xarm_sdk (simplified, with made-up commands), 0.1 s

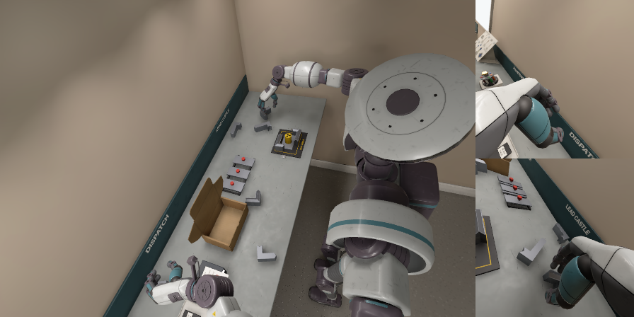R 591 -735 101, -5 -8 -100, 79 60 -9, 47, tips 21 24 153, 34 92 155, 9 92 154. L 609 431 364, 71 -44 -55, -53 -85 0, 36, tips 21 -30 153, 33 -86 154, 9 -86 154. Base. Camera 155 495 1204, 34 -54 -77, -92 -35 -17
right.set_servo_cartesian([590.7, -735.4, 100.6, -174.8, 2.1, 127.4])
right.set_gripper_position(338)
right.move_thumb(21.1, 24.3, 152.9)
right.move_index(33.8, 91.9, 154.7)
right.move_middle(9.4, 92.2, 154.5)
left.set_servo_cartesian([609.4, 430.5, 363.6, -179.8, -56.6, -32.2])
left.set_gripper_position(255)
left.move_thumb(21.3, -30.0, 152.8)
left.move_index(33.5, -86.0, 154.2)
left.move_middle(9.3, -86.2, 154.4)
base.move(0.0, 0.0, 0.0)

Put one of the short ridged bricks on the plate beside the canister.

right.set_servo_cartesian([606.2, -747.7, 99.6, -174.5, 2.5, 117.9])
right.set_gripper_position(339)
right.move_thumb(21.2, 24.0, 152.9)
right.move_index(33.8, 91.5, 154.7)
right.move_middle(9.4, 92.2, 154.4)
left.set_servo_cartesian([609.6, 430.3, 363.8, -179.9, -56.6, -32.2])
left.set_gripper_position(254)
left.move_thumb(21.2, -30.1, 152.8)
left.move_index(33.7, -86.4, 154.3)
left.move_middle(9.2, -86.5, 154.3)
base.move(0.1, 0.1, 0.0)
